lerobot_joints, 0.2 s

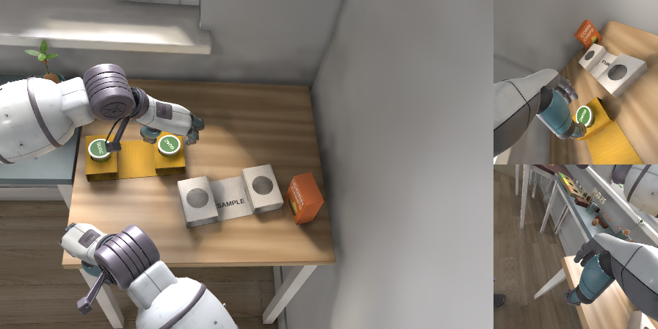R joints 15 29 -51 131 28 -74 -4, 324 63 56, 1 -1 -100, 39 92 0, 74, tips 22 11 153, 30 105 154, 6 106 154. L joints 45 32 -53 102 45 -61 -17, 652 17 100, 22 10 -97, -42 91 0, 65, tips 21 -16 153, 30 -101 155, 6 -101 154. Torso joints 569. Base. Camera 74 -228 1051, 52 5 -86, 29 -95 12
{"right_j1.pos": 14.7, "right_j2.pos": 29.0, "right_j3.pos": -50.8, "right_j4.pos": 130.6, "right_j5.pos": 28.4, "right_j6.pos": -73.6, "right_j7.pos": -4.5, "right_grip.pos": 63, "right_thumb_x.pos": 21.7, "right_thumb_y.pos": 10.8, "right_thumb_z.pos": 153.2, "right_index_x.pos": 30.1, "right_index_y.pos": 105.5, "right_index_z.pos": 154.4, "right_middle_x.pos": 6.3, "right_middle_y.pos": 106.0, "right_middle_z.pos": 154.5, "left_j1.pos": 45.3, "left_j2.pos": 31.6, "left_j3.pos": -53.3, "left_j4.pos": 102.3, "left_j5.pos": 45.2, "left_j6.pos": -61.4, "left_j7.pos": -16.6, "left_grip.pos": 55, "left_thumb_x.pos": 20.8, "left_thumb_y.pos": -15.6, "left_thumb_z.pos": 153.1, "left_index_x.pos": 29.9, "left_index_y.pos": -101.2, "left_index_z.pos": 154.9, "left_middle_x.pos": 5.7, "left_middle_y.pos": -100.8, "left_middle_z.pos": 154.3, "t1.pos": 568.6, "forward.pos": 0.0, "left.pos": 0.0, "turn_left.pos": 0.0}

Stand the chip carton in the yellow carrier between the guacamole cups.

{"right_j1.pos": 14.7, "right_j2.pos": 29.1, "right_j3.pos": -50.8, "right_j4.pos": 130.6, "right_j5.pos": 28.5, "right_j6.pos": -73.5, "right_j7.pos": -4.5, "right_grip.pos": 62, "right_thumb_x.pos": 21.8, "right_thumb_y.pos": 10.8, "right_thumb_z.pos": 153.2, "right_index_x.pos": 30.2, "right_index_y.pos": 104.8, "right_index_z.pos": 154.4, "right_middle_x.pos": 6.3, "right_middle_y.pos": 105.7, "right_middle_z.pos": 154.4, "left_j1.pos": 48.8, "left_j2.pos": 30.0, "left_j3.pos": -54.5, "left_j4.pos": 102.2, "left_j5.pos": 51.3, "left_j6.pos": -62.8, "left_j7.pos": -22.9, "left_grip.pos": 70, "left_thumb_x.pos": 21.4, "left_thumb_y.pos": -4.9, "left_thumb_z.pos": 153.1, "left_index_x.pos": 29.9, "left_index_y.pos": -110.8, "left_index_z.pos": 154.9, "left_middle_x.pos": 5.7, "left_middle_y.pos": -111.5, "left_middle_z.pos": 154.3, "t1.pos": 568.5, "forward.pos": 0.0, "left.pos": 0.0, "turn_left.pos": 0.0}
